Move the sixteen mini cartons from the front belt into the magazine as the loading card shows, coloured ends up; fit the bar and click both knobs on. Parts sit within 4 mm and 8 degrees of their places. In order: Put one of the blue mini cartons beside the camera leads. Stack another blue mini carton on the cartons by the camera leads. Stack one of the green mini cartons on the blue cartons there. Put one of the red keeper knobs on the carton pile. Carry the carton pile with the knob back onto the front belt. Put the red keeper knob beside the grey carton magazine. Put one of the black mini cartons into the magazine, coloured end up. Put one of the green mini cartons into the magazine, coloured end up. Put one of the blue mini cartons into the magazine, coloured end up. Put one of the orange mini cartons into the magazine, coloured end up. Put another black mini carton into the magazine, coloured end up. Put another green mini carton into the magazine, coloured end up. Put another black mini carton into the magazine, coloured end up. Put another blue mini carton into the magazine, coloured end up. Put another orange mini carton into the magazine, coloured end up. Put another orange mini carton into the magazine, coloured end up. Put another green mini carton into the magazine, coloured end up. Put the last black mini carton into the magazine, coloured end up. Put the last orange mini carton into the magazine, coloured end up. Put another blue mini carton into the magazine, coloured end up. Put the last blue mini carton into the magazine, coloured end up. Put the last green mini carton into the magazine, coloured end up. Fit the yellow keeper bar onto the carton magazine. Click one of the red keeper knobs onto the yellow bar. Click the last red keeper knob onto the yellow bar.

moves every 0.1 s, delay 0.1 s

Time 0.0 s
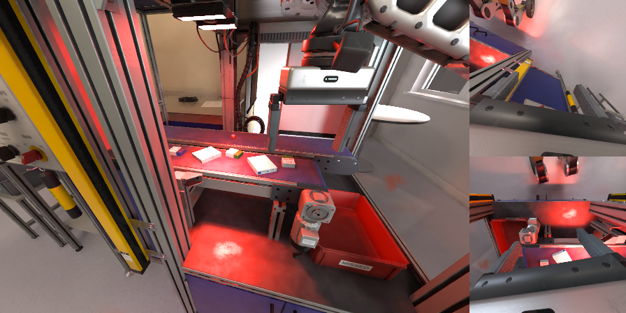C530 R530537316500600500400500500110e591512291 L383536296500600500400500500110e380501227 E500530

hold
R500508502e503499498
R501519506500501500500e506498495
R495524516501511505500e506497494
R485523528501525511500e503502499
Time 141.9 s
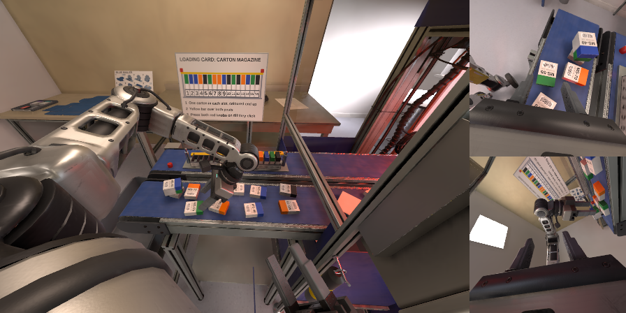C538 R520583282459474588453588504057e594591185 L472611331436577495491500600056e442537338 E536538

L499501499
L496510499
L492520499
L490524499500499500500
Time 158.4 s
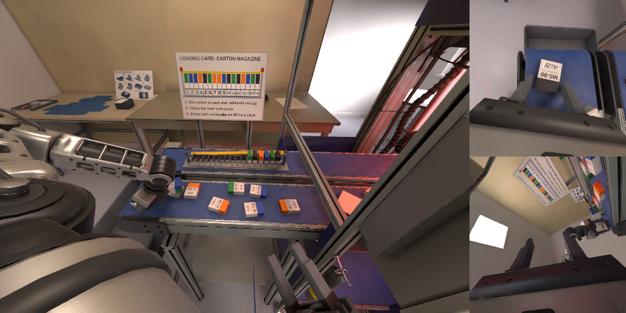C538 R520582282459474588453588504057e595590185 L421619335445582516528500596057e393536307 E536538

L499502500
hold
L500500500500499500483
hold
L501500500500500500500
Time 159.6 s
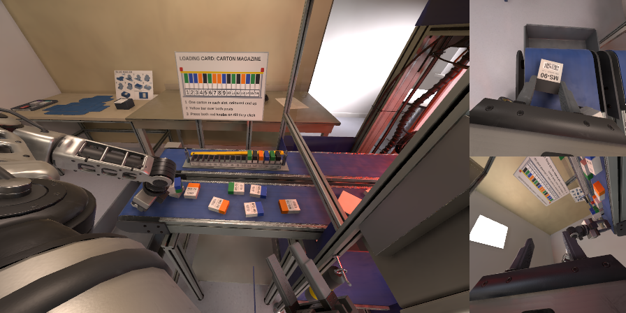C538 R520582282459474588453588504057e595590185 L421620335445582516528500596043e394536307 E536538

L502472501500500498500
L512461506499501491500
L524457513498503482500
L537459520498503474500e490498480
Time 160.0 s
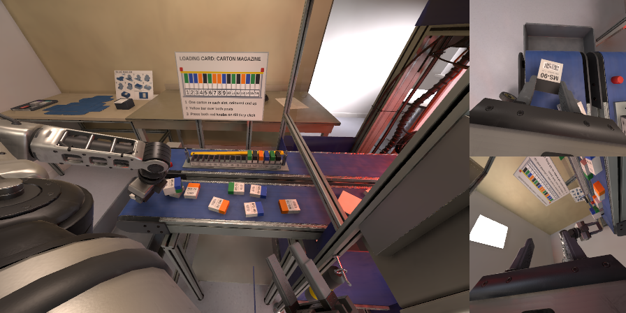C538 R520582282459474588453588504057e595590185 L425607337453587516529498596043e391533302 E536538

L547465525497502469500e495504491
L553471529496501467500e501508504
L555476532495500467500
L557481533495499468500
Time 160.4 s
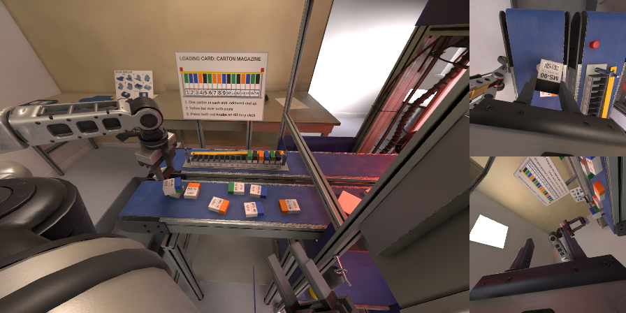C538 R520582282459474588453588504057e595590185 L445593348496599512529490595043e388534298 E536538

L557486534495498470500
L557490534494497472500
L557493535493497473500
L557497536493496474500
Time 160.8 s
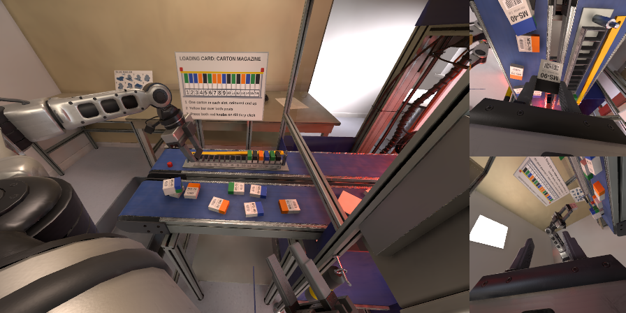C538 R520582282459474588453588504057e595590185 L469587362537593504521488597043e395536309 E536538

L556500536493495475500
L555502536492495477500
L553504535492495478500e537511531
L550507533492495480500
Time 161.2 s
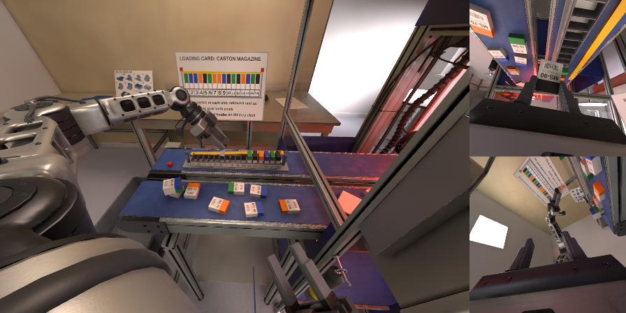C538 R520582282459474588453588504057e595590185 L492586377568574497512493599043e407540322 E536538

L544509530493495483500
L530516519495496490500
L516520508498498496500
L505515501499499499500
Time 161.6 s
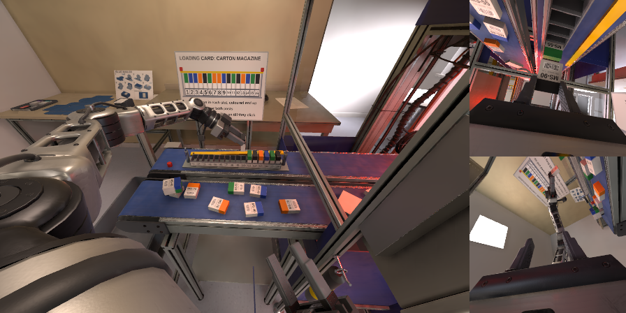C538 R520582282459474588453588504057e595590185 L508589388581558496505500600043e422546331 E536538

hold
hold
hold
L500501500
L500503500
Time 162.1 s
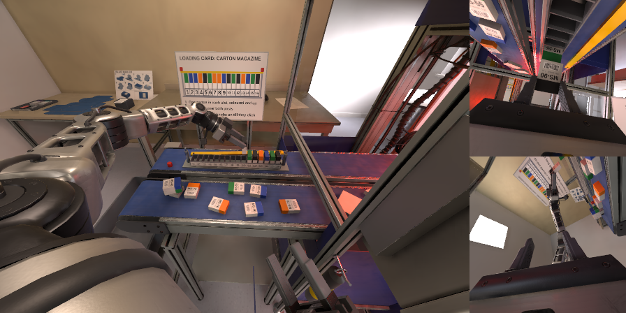C538 R520582282459474588453588504057e595590185 L509592388582557496505500600043e423548332 E536538

L500511500
L500521500
L501525500
L501524501
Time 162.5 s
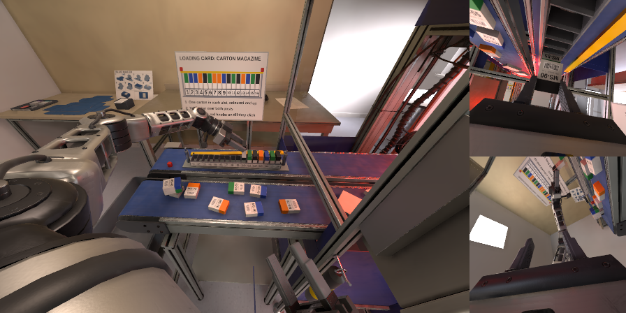C538 R520582282459474588453588504057e595590185 L509598388582558496505500600043e424550332 E536538

L500521501
L500518500
L500516500
L500513500
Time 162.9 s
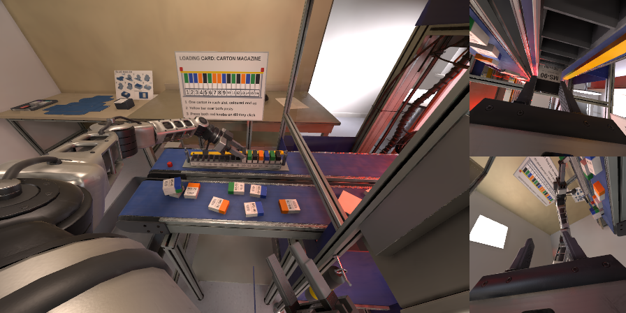C538 R520582282459474588453588504057e595590185 L509607388582558496505500600043e427554332 E536538

L500508500
hold
hold
L500501500500500500515
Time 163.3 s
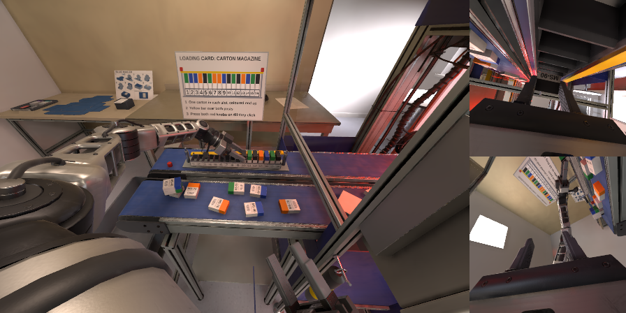C538 R520582282459474588453588504057e595590185 L509609388582557496505500600043e428556332 E536538

L500501500500500500513
hold
hold
L497492500
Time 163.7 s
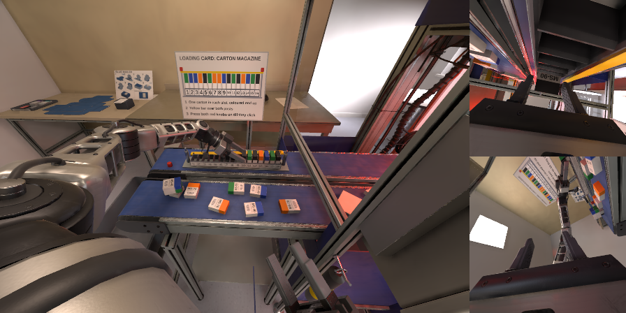C538 R520582282459474588453588504057e595590185 L509609388582557496505500600056e428556332 E536538

L491480500e489488498
L479472497500499508500e479474496
L463473490500497522500
L451480481499495535500
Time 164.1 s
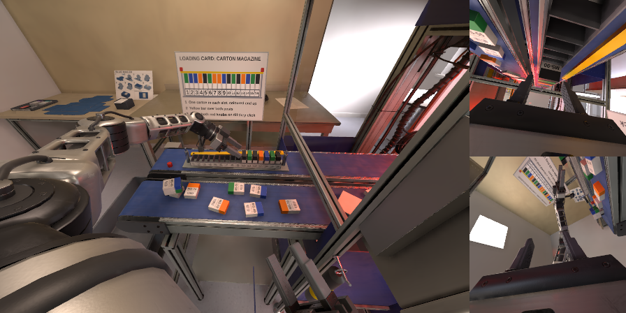C538 R520582282459474588453588504057e595590185 L503601387577564497504501600056e423550331 E536538

L444490472497494545500
L440497466496492551500
L438497461495490555500
L437494456493490556500
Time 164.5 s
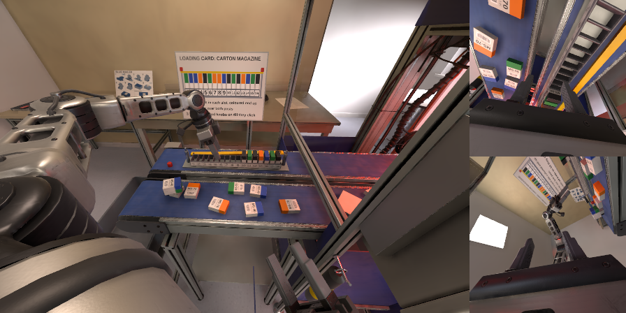C538 R520582282459474588453588504057e595590185 L479597375522598498492503600056e414538327 E536538

L439491451492490556500e517492509
L446493453492490551500
L458503462493492539500
L471513474495495526500
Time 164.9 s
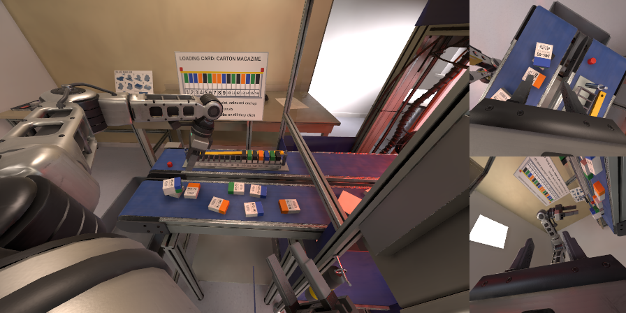C538 R520582282459474588453588504057e595590185 L455595355452586487475501597056e418535330 E536538

L484516486497498513500
L494512495
L499506499
hold
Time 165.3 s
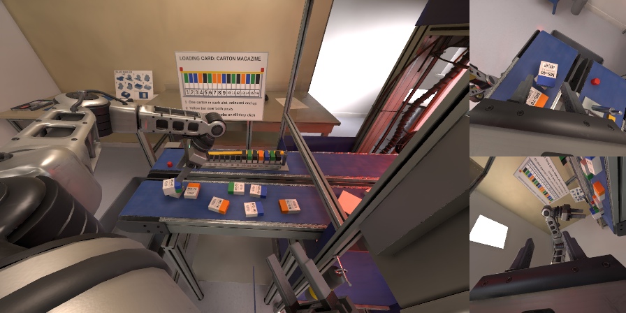C538 R520582282459474588453588504057e595590185 L449600350438577482472500596056e420538331 E536538

hold
L497507499
L495514498
L493518498
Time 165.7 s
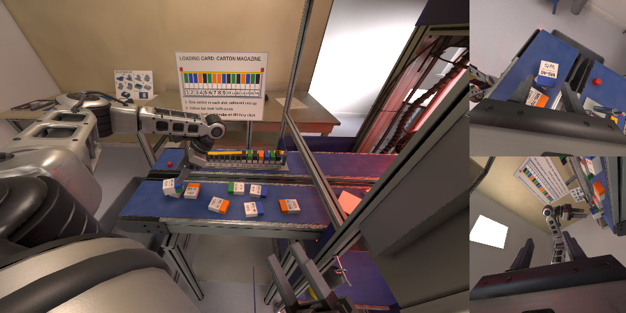C538 R520582282459474588453588504057e595590185 L449602350438577482472500596056e420538331 E536538

L493518498
L493516498
L495513498
L497507499
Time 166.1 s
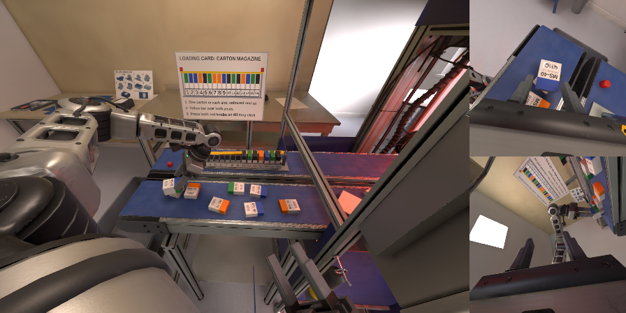C538 R520582282459474588453588504057e595590185 L446609349438577482472500596056e419541330 E536538

hold
L500500500
L500500500500500500484
hold
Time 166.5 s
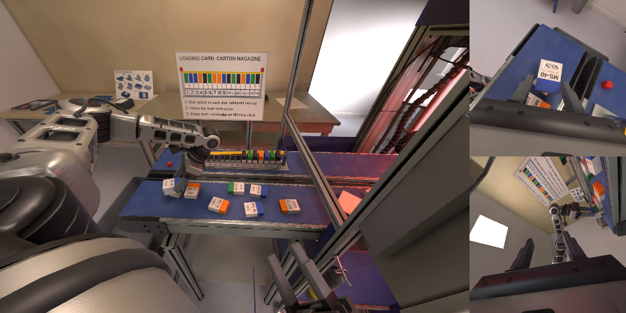C538 R520582282459474588453588504057e595590185 L445610349438577482472500596054e419541330 E536538

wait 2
L501500500500500500495
hold
L500500500
hold
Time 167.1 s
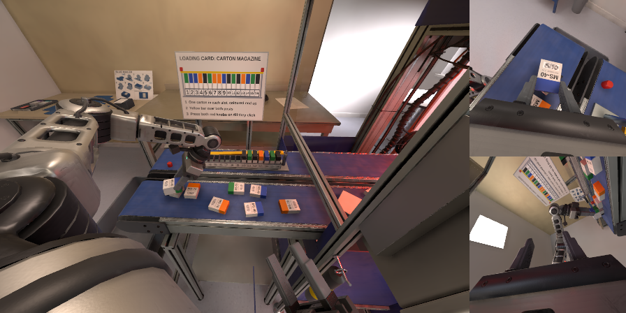C538 R520582282459474588453588504057e595590185 L445610349438577482472500596043e419541330 E536538

hold
L500487500e499493500
L503474502500500498500
L516469512500503488500
L530474522501506477500
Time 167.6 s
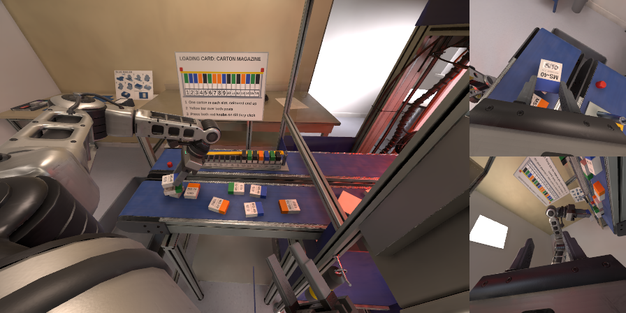C538 R520582282459474588453588504057e595590185 L447604350441579482472501596043e418539330 E536538

L544481532502508466500
L553487537502509459500
L557489540503509456500
L559489540504509454500
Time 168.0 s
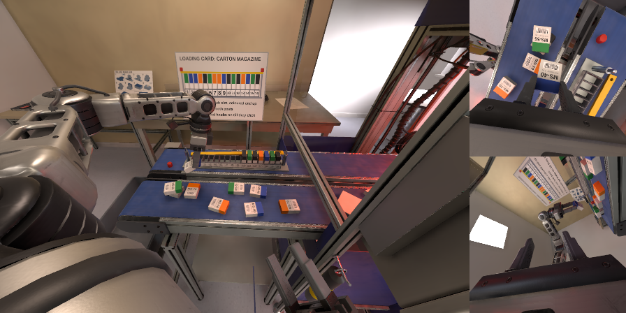C538 R520582282459474588453588504057e595590185 L466596363485598489487509599043e415536328 E536538

L560489540505507453500e500504501
L559488540506505452500e503506502
L556487539506504452500
L549489536505502456500
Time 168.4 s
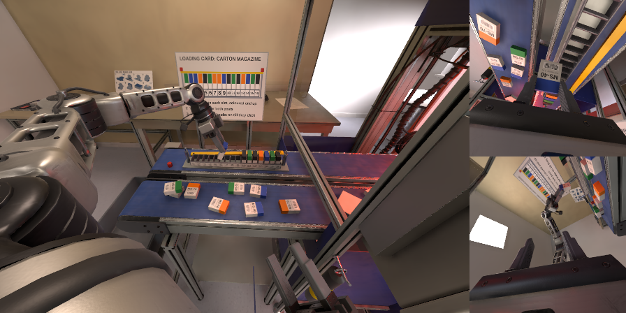C538 R520582282459474588453588504057e595590185 L491591380550586493503506600043e416538329 E536538

L532501523503500472500
L516513510502499488500
L506512502501499496500
hold
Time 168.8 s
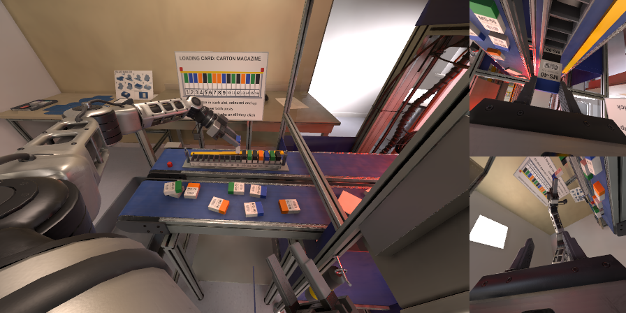C538 R520582282459474588453588504057e595590185 L503592388576565496505500600043e421544331 E536538

hold
hold
L500511500
L500521500
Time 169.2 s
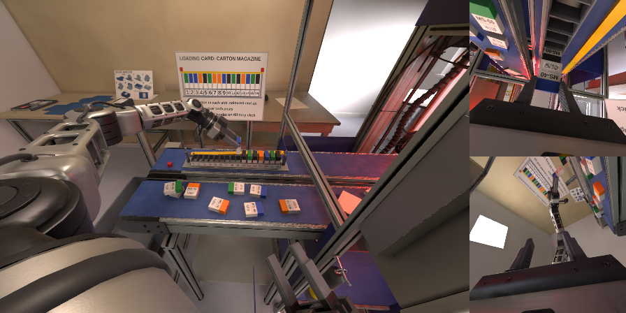C538 R520582282459474588453588504057e595590185 L503592388577564496505500600043e421545331 E536538

L500526500
L500524500
L500521500
L500518500
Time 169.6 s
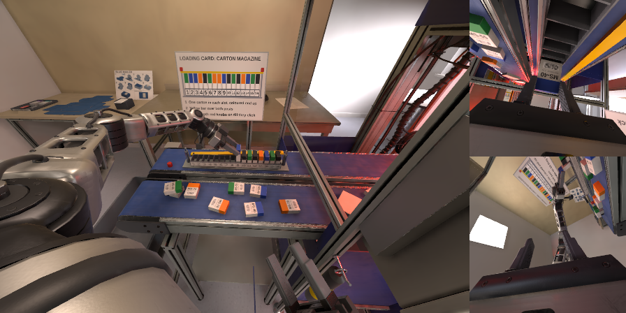C538 R520582282459474588453588504057e595590185 L503603388577564496505500600043e423549331 E536538

L500516500
L500513500
L500508500
hold
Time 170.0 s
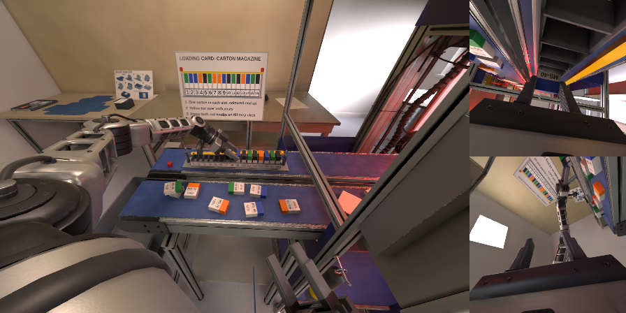C538 R520582282459474588453588504057e595590185 L503609388577564496505500600043e425552332 E536538

hold
L500501500500500501514
L500501500500500501513
hold
L500499500
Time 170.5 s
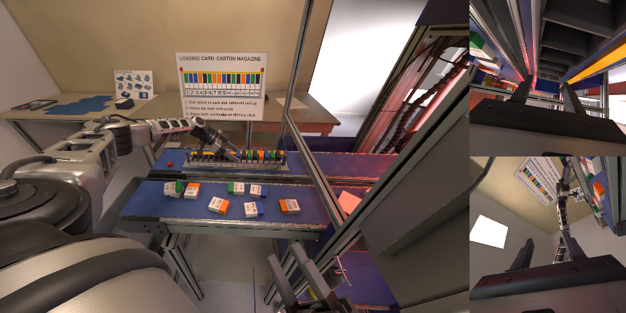C538 R520582282459474588453588504057e595590185 L503609388576565496505500600056e425552332 E536538

L497493500e497494500
L493482500e492487499
L491473494499500504500
L493470481497501513500
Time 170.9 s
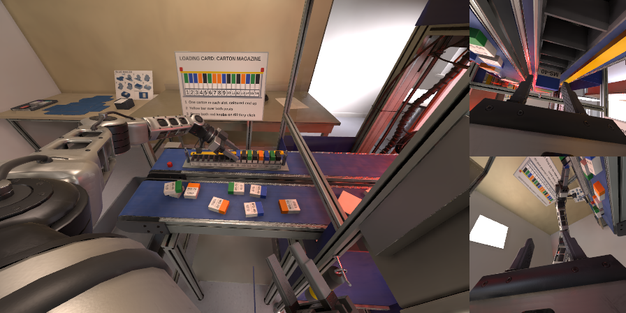C538 R520582282459474588453588504057e595590185 L501606388576565497505500600056e423550331 E536538

L498477465496501524500
L504489451496502534500
L504499443498503541500
L501503441501505545500
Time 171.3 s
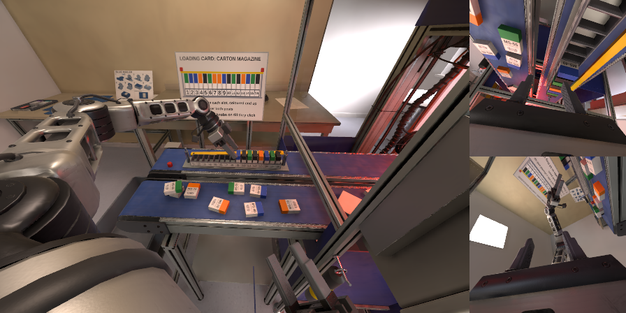C538 R520582282459474588453588504057e595590185 L500597375552585492505507600056e420540331 E536538

L495505441505508546500
L492506441508511546500e552485517
L489506443511514545500e562486515
L486507445513516545500e572491511
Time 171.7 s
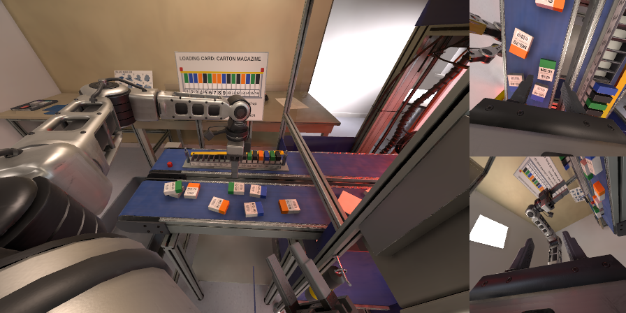C538 R520582282459474588453588504057e595590185 L499599350490599496511505599056e435533337 E536538

L486512455511515538500e570494504
L488521470508511526500e555503499
L491523485504506514500e532509498
L494519494501503506500
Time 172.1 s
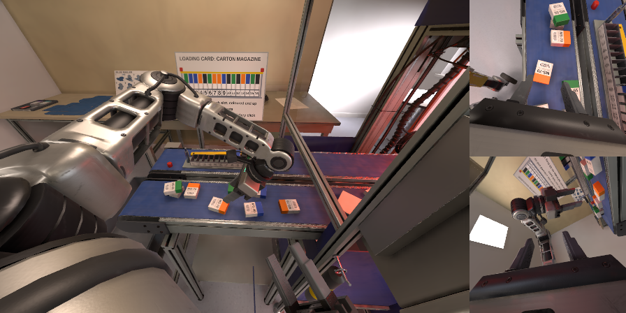C538 R520582282459474588453588504057e595590185 L493604332442580519530499595056e461531339 E536538

L497511499
hold
hold
hold
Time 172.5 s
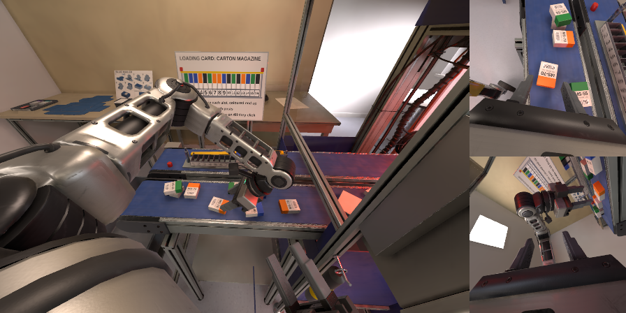C538 R520582282459474588453588504057e595590185 L492609330439576521532500595056e465534339 E536538

L498507501
L496514502
L494518502
L493518502
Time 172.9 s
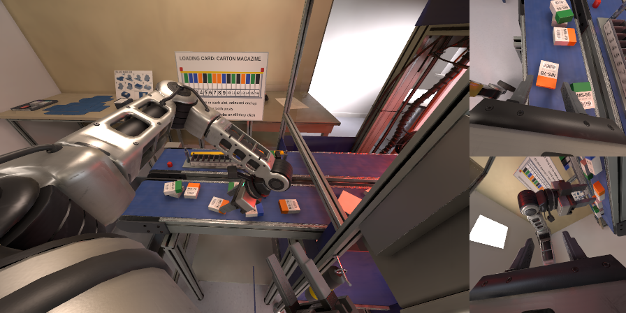C538 R520582282459474588453588504057e595590185 L491613331439576521532500595056e465535339 E536538

L494517502500500499500
L495514501
L497507501
L499502500
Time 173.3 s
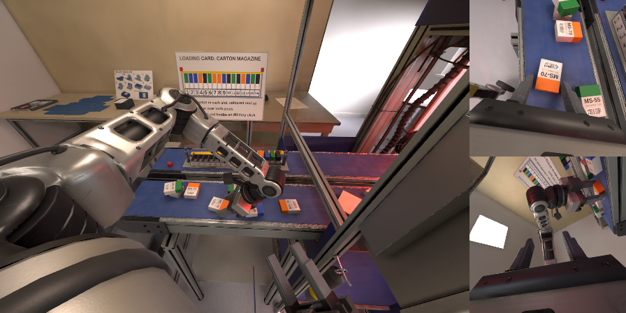C538 R520582282459474588453588504057e595590185 L488619331439577521532500595056e464539339 E536538

hold
L500500500500500500484
hold
hold
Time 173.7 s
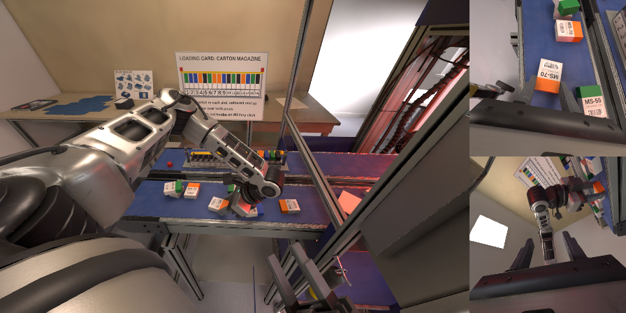C538 R520582282459474588453588504057e595590185 L488620331439577521532500595043e464539339 E536538

hold
L500500500500500500495
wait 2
L500486500
L501473503499499498500
L504466515496496489500
L507468530492492479500
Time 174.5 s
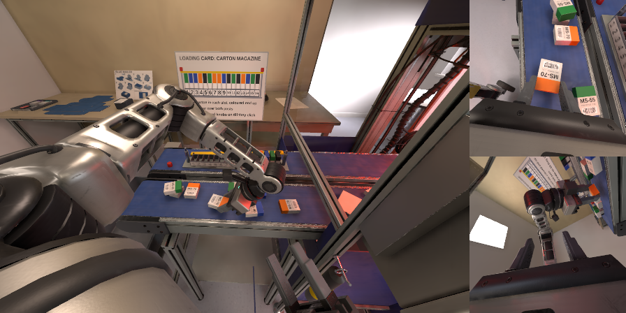C538 R520582282459474588453588504057e595590185 L488614332440578520532500595043e461536339 E536538

L509473543489490470500
L511478552488489464500e437494489
L512480556489490459500e442501485
L511479557491490456500e449507483
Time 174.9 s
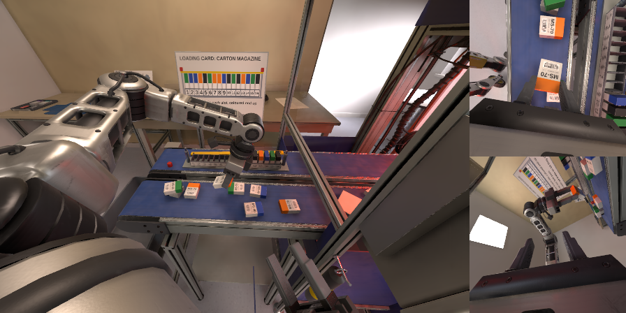C538 R520582282459474588453588504057e595590185 L492602348475597501519504598043e437530337 E536538

L508479558494491454500
L506480559496492453500
L503481558499493452500
L501484553501494455500
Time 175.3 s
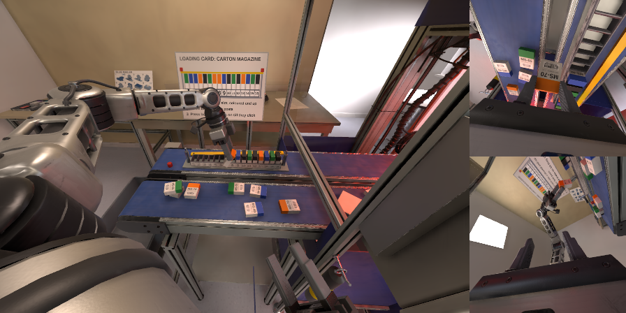C538 R520583282459474588453588504057e595590185 L496593373540591491510506599043e420535331 E536538

L500497536502496470500
L503511516501498486500
L505512503
hold
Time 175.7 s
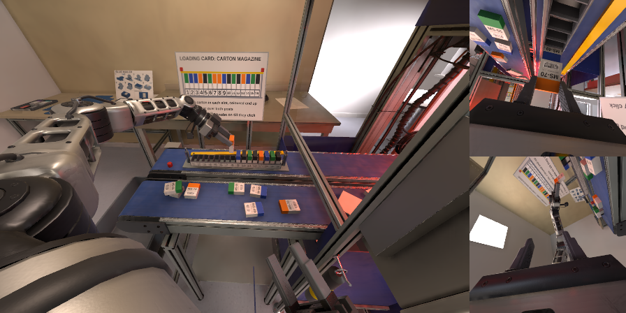C538 R520582282459474588453588504057e595590185 L496591389576564496505500600043e418542330 E536538

hold
hold
L501500499500500500500
L501502499
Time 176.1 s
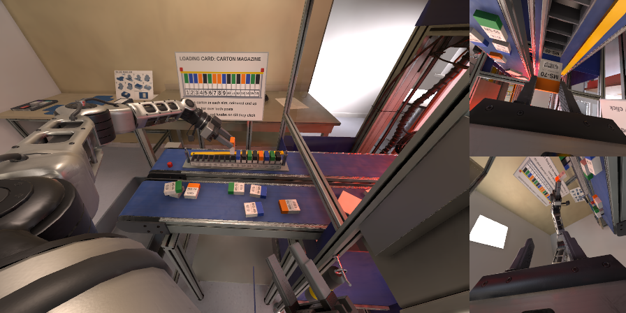C538 R520583282459474588453588504057e595590185 L496593389577564496505500600043e419543330 E536538

L500511500
L500520500
L501524500
L501523500
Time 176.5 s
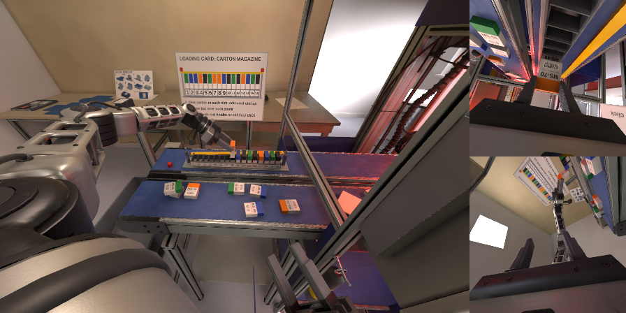C538 R520582282459474588453588504057e595590185 L497598388577564496505500600043e419544330 E536538

L500520500e505504502
L500518500
L500515500
L500514499
